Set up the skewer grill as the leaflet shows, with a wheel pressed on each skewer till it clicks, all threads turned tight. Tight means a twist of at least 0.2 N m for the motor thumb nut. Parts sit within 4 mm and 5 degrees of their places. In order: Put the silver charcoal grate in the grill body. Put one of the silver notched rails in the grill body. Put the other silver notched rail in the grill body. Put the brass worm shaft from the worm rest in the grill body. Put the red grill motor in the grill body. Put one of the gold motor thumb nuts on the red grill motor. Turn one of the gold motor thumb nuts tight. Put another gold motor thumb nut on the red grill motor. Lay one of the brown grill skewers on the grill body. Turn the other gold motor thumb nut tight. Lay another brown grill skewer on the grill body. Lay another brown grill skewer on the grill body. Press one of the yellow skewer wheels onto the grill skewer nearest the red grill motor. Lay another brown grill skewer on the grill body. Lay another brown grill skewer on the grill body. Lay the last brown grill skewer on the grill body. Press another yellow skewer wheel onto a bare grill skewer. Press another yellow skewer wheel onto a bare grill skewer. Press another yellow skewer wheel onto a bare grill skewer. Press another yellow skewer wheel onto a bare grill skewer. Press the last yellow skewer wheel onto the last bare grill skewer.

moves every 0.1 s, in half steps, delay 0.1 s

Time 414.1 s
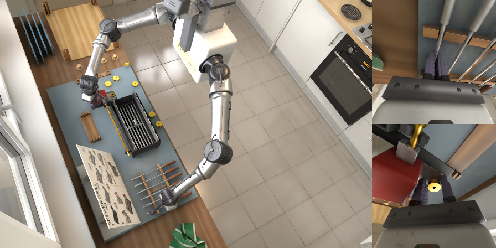C560 R422879484500600500478500402031e443813561 L535900346500600500453500589005e582798382

R500500500500382500500
R500500498500382500500
R500500500500382500500
R500500500500384500500
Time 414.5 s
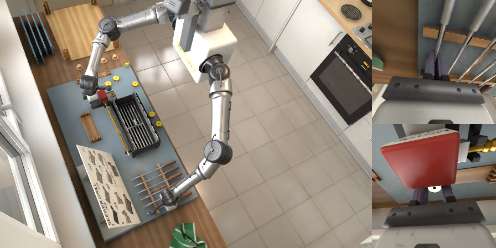C560 R422879484500600500558500419031e442811560 L535900346500600500453500589005e582798382

R500500500500384500500
R500498500500382500500
R500500500500382500500
R500500500500382500500
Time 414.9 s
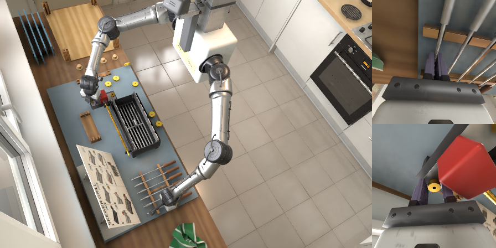C560 R423879484500600500599500488031e441808560 L535900346500600500454500589005e582798382

R500500500500382500500
R500498498500382500500
R500500500500382500500
R500500500500382500500
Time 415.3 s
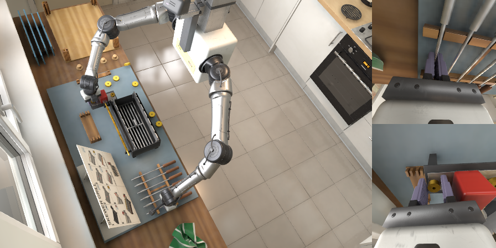C560 R422879484500600500575500566031e441807559 L535900346500600500454500589005e582798382

R500500500500382500500
R500500500500382500500
R500500500500384500500
R500500500500384500500
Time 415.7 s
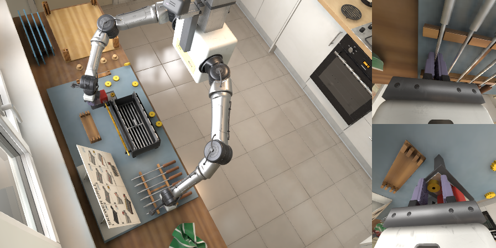C560 R423879484500600500501501600031e440805559 L535900346500600500454500589005e582798382

R500500500502382500500
R500500500502382500500
R500500500500388500488
R500500500500412500500
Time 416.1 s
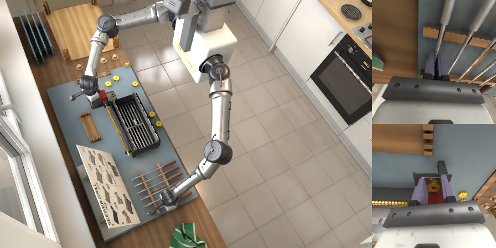C560 R423879484500600500421500561031e440804558 L535900346500600500454500589005e582798382

R500500500500444500500
R500500500500488500500
R500500500500528500500e500494498
R498500500500570500500
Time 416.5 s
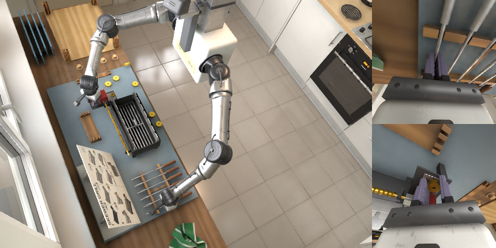C560 R423879484500600500411500545025e440804558 L535900346500600500453500589005e582798382

R498500500500600500500
R498500500500614500500
R498500500500616500490
R498500500500618500500
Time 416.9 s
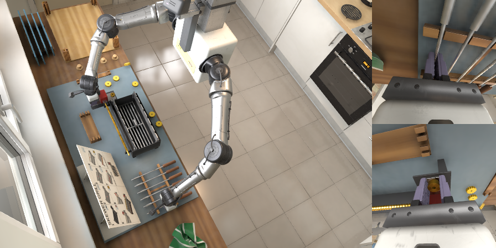C560 R423879484500600500460500592024e440804558 L535900346500600500454500589005e582798382

R498500500500618500500
R498500500500618500500
R498500500500618500500
R498500500500618500500
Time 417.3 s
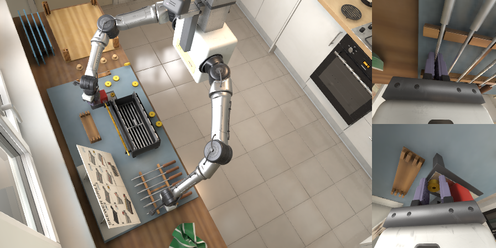C560 R423879484500600500541500591024e441805559 L535900346500600500453500589005e582798382

R498500500500618500500
R498500500500618500500
R499500502500618500500
R499500502500618500500
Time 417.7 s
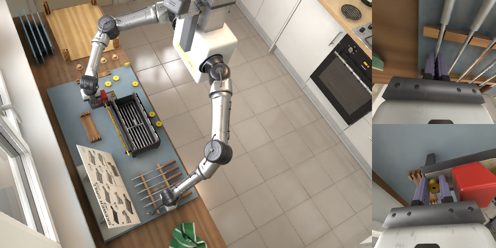C560 R423879484500600500595500530024e441807559 L535900346500600500453500589005e582798382

R499500502500618500500
R498498500500618500500e500502500
R498498500500618500500
R500498500500616500500
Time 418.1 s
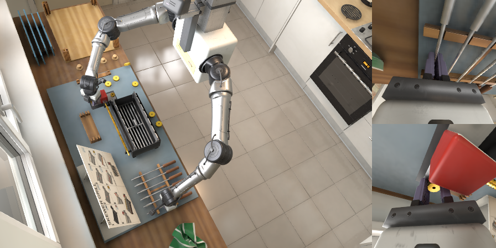C560 R423879484500600500586500449024e441809560 L535900346500600500453500589005e582798382

R500498502500616500500
R500498502500618500500
R500498502500618500500
R500498500500618500500
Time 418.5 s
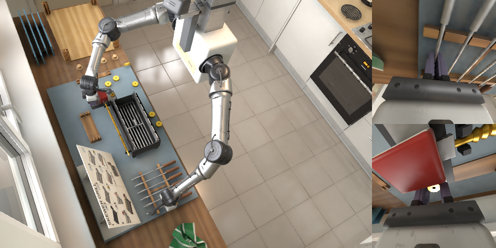C560 R423879484500600500521500402024e442811560 L535900346500600500453500589005e582798382

R500498500500618500500
R500498500498618500500
R500498500498616500500
R500498500500616500500
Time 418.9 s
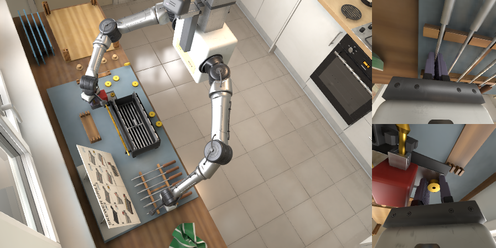C560 R423879484500600500441500419024e443813561 L535900346500600500453500589005e582798382

R500498500500616500510
R498498500500602500507
R498498500500582500500
R498498500500548500500
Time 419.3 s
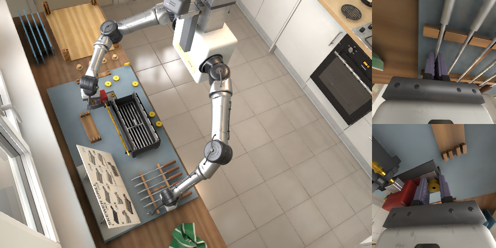C560 R422879484500600500402500482029e444816561 L535900346500600500454500589005e582798382

hold
hold
hold
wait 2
R502500500
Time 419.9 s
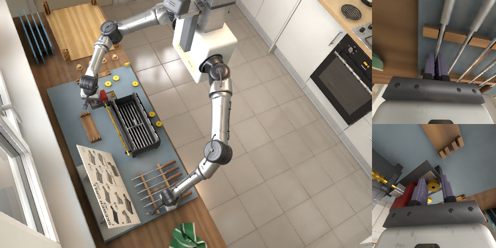C560 R422879484500600500400500496031e444817561 L535900346500600500454500589005e582798382

R504500499500496500500
R502500500500470500500e496490501
R500500500500440500500
R498498500500414500500
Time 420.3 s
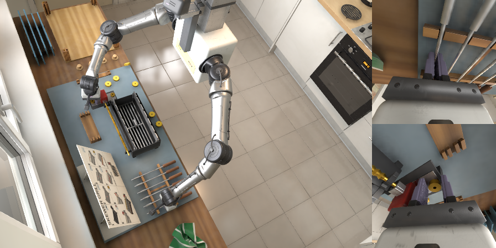C560 R423879484500600500402500482031e444817561 L535900346500600500453500589005e582798382

R500500500500396500500
R500500500500388500500
R500500500500388500500
R500500500500388500500
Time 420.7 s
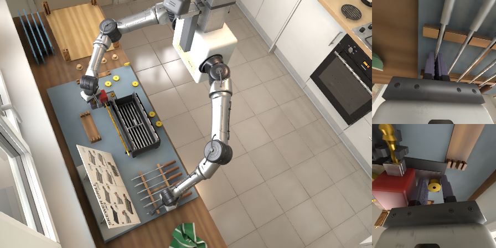C560 R423879484500600500447500415031e443813561 L535900346500600500454500589005e582798382

R500500500500388500500
R500500500500386500500
R500500500500386500500
R500500500500388500500
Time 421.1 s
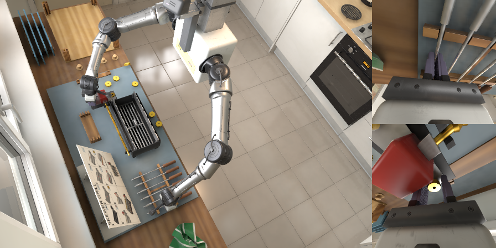C560 R423879484500600500514500401031e442812560 L535900346500600500453500589005e582798382

R502500500500388500500
R500500500500388500500
R500500500500386500500
R500498498500386500500
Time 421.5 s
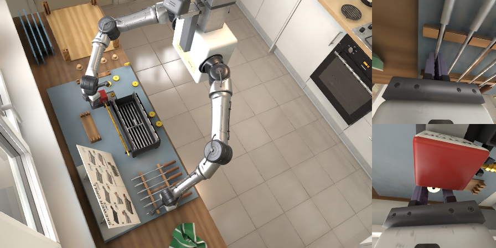C560 R423879484500600500581500441031e442810560 L535900346500600500454500589005e582798382

R500500500500386500500
R500500500500388500500
R500500500500388500500
R500498500500388500500
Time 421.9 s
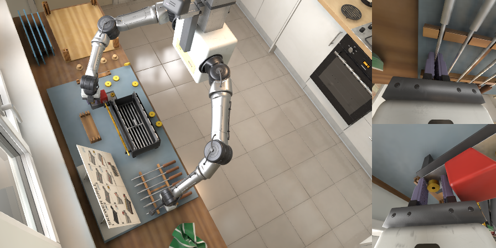C560 R423879484500600500598500518031e441808560 L535900346500600500454500589005e582798382

R500500500500388500500
R500500500500388500500
R500500500500392500483
R500500500500414500500
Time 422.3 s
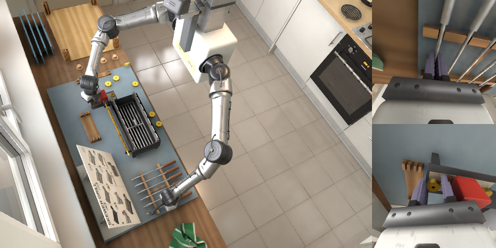C560 R423879484500600500557500583031e441806559 L535900346500600500454500589005e582798382

R500500500500446500500
R500500500500488500500
R500500500500526500500
R500500500502566500500e501498498
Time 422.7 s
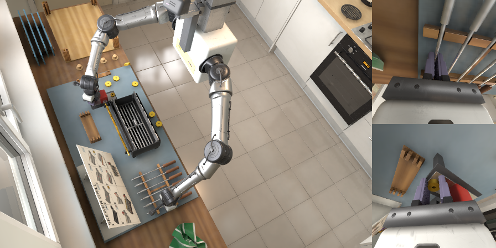C560 R423879484500600499535501594023e441806559 L535900346500600500453500589005e582798382

R500500500500594500500
R500500500500608500500
R500500502500610500500
R500500502500610500500
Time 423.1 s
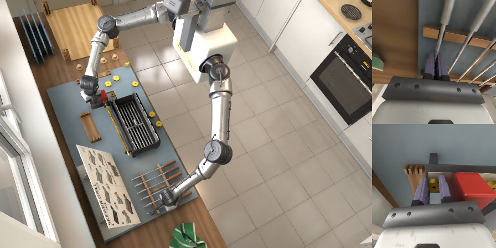C560 R423879484500600500583500556023e441806559 L535900346500600500453500589005e582798382

R500500502500610500500 L500500500
R500500502500610500500
R502500501500610498500
R502500501500610498500
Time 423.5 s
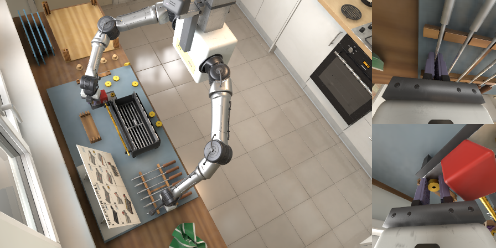C560 R423879484500600500596500473023e441808560 L535900346500600500453500589005e582798382

R502500501500610500500
R502500501500610500500
R502500501500610500500e501504504
R502500501500610500500
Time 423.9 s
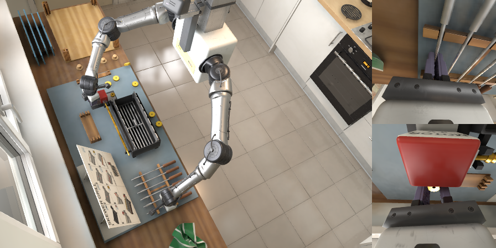C560 R422879484500600500549500413023e442810560 L535900346500600500454500589005e582798382

R502500501500610500500
R502500501500612500500
R502498500500610500500
R502498500500604500500
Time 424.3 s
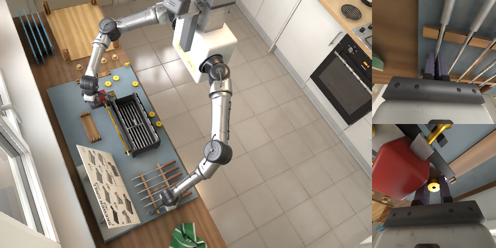C560 R423879484500600500485500401024e442812560 L535900346500600500454500589005e582798382

R500500500500592500500
R500500500500572500500
R500500502500554500500
R500500502500538500500
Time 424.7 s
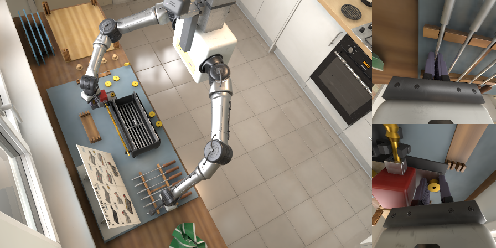C560 R423879484500600500433500426024e443814561 L535900346500600500454500589005e582798382

R500500502500526500500
R500500502500518500500
hold
hold
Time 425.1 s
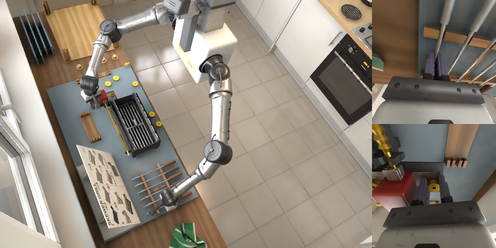C560 R423879484500600500422500437023e443815561 L535900346500600500453500589005e582798382

R499500502500502500511
hold
hold
hold
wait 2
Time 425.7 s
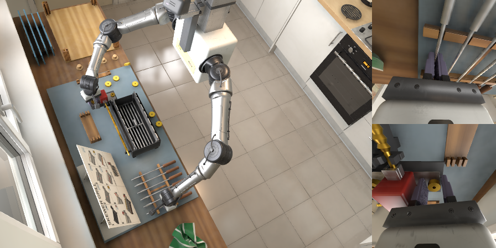C560 R423879484500600500422500438034e443814561 L535900346500600500454500589005e582798382

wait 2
R502498500
R502484500
R500472500500498500500
R498476500500478500500
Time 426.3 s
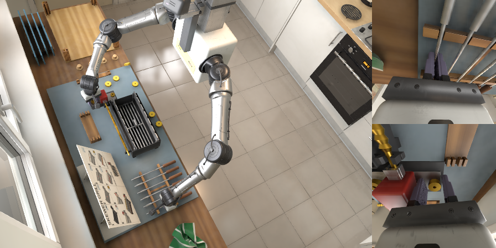C560 R423878484500600500422500438034e443814561 L535900346500600500453500589005e582798382

R500492500500454500500
R500500500500424500500
R500500500500400500500
R498500500500388500500
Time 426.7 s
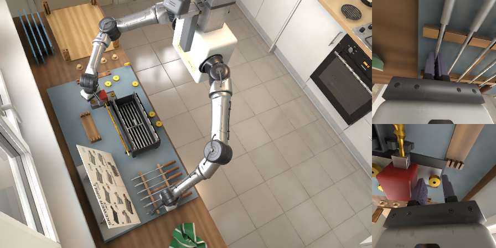C560 R423875484500600500444500417034e442812562 L535900346500600500454500589005e582798382

R500500500500386500500
R500500500500386500500
R500500500500386500500
R500500500500386500500
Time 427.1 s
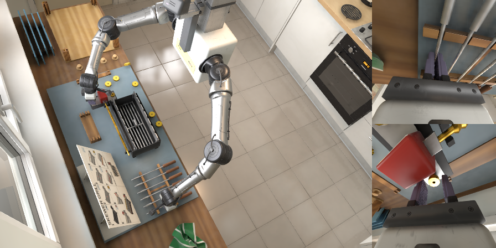C560 R423875484500600500521500402034e441809561 L535900346500600500453500589005e582798382

R500498500500392500500
R500490500500430500500e496482499
R500476500500472500500
R500452500
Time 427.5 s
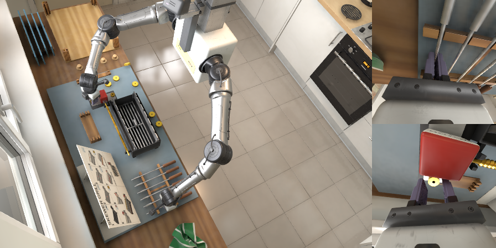C560 R423875484500600500579500438034e441807561 L535900346500600500454500589005e582798382

R500430500
R504412499500500500500
R512406499500498500521
R530418497500494500500
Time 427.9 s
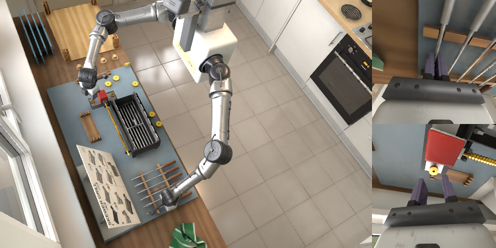C560 R423862484500600500580500440034e438800563 L535900346500600500454500589005e582798382

R552438493500488500500
R578466489502482500500
R596484486502478500500
R607496483500474500500
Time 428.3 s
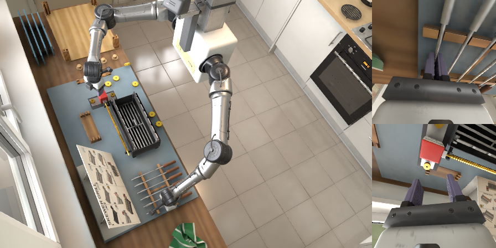C560 R433848483500600500584500446055e437793564 L535900346500600500453500589005e582798382

R611500483500472500500
R612502484500474498500
R612502484500474498500
R612500484500474500500
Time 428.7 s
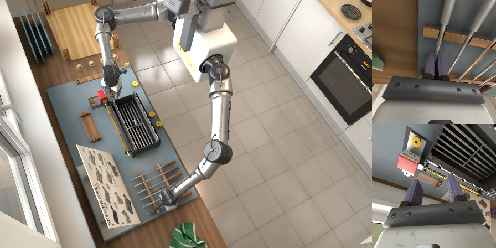C560 R455848479499600500593500463055e438794559 L535900346500600500453500589005e582798382

R612500484500474500500e515498445
R612500484501474498500e518502442
R610500485501474498500e523504436
R611500483500472500500e529510433
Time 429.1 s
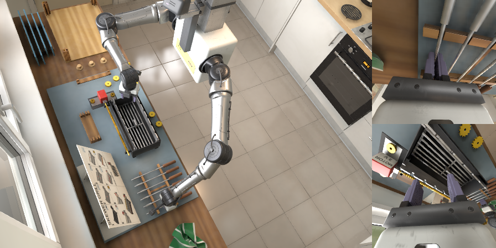C560 R478848476500600500598500481055e441795549 L535900346500600500453500589005e582798382

R611500483500472500500e532508430
R610502485500474500500
R604506486500474500500
R590524488500474498500
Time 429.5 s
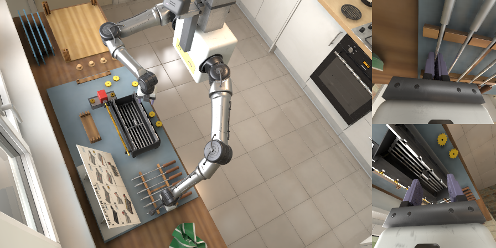C560 R501848473500600500600500500055e448796534 L535900346500600500453500589005e582798382

R569544489500474498500
R544570493500474500500
R526590498500472500500
R512604499500474500500
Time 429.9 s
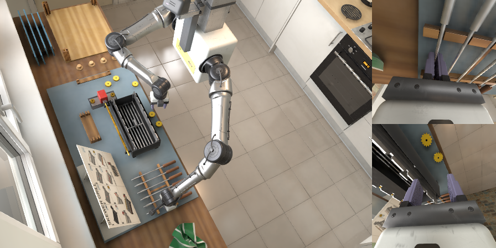C560 R516856471500600500598500519055e455802524 L535900346500600500454500589005e582798382

R506608499500474500500
R504608499500474500500
R504602499500476500500
R504586499498482500500
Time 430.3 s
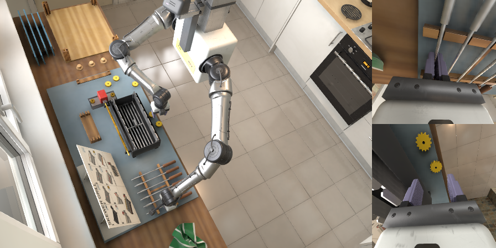C560 R518878470500600501593500537055e460813524 L535900346500600500453500589005e582798382

R502568500498486500500
R500544502
R500522500500496498500
R500506500
